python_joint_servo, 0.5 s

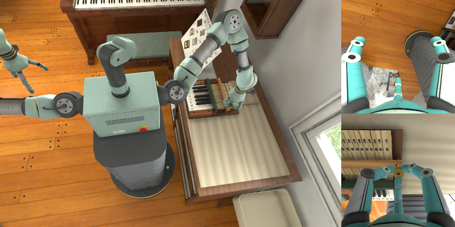R joints 131 40 102 122 67 48 -135, 86 -585 126, 0 -1 -100, -85 53 0, 19, tips 0 -17 145, 16 8 145, -16 9 145. L joints 129 89 -100 123 -135 151 -76, 290 454 299, 0 0 -100, 64 -77 0, 142, tips 0 82 147, 71 -41 147, -71 -41 147. Torso joints 335. Base. Camera -415 -82 1082, 46 -13 -88, -18 -98 5
right.servo_j([2.289, 0.698, 1.772, 2.128, 1.163, 0.844, -2.353])
right.gripper.move(0.019)
right.move_thumb(0.000, -0.017, 0.145)
right.move_index(0.016, 0.008, 0.145)
right.move_middle(-0.016, 0.009, 0.145)
left.servo_j([2.252, 1.559, -1.742, 2.140, -2.364, 2.637, -1.320])
left.gripper.move(0.142)
left.move_thumb(0.000, 0.082, 0.147)
left.move_index(0.071, -0.041, 0.147)
left.move_middle(-0.071, -0.041, 0.147)
torso.move(0.335)
base.move(0.000, 0.000, 0.000)

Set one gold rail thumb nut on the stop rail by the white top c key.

right.servo_j([2.281, 0.711, 1.802, 2.130, 1.192, 0.826, -2.373])
right.gripper.move(0.004)
right.move_thumb(0.000, 0.006, 0.131)
right.move_index(-0.014, -0.008, 0.123)
right.move_middle(0.014, -0.007, 0.123)
